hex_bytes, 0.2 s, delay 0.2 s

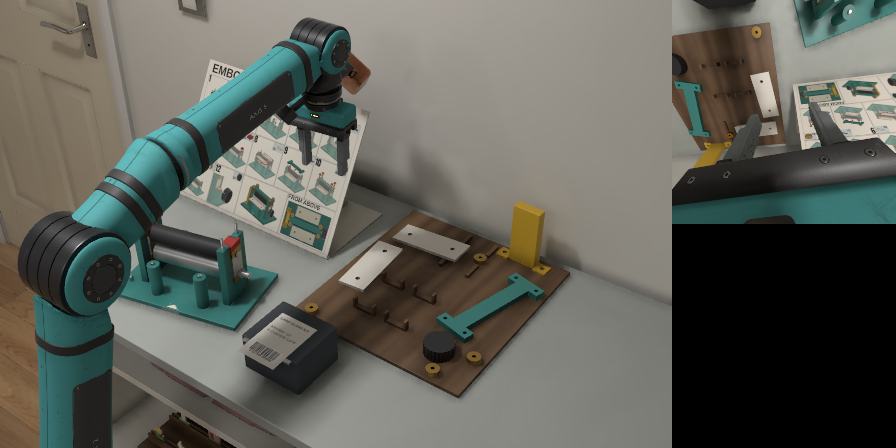R -48 869 1413, 0 100 0, -86 0 52, 64. Base. Camera 1117, -2 58 81, 100 3 0

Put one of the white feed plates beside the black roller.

786743A168047F68166AE800800800
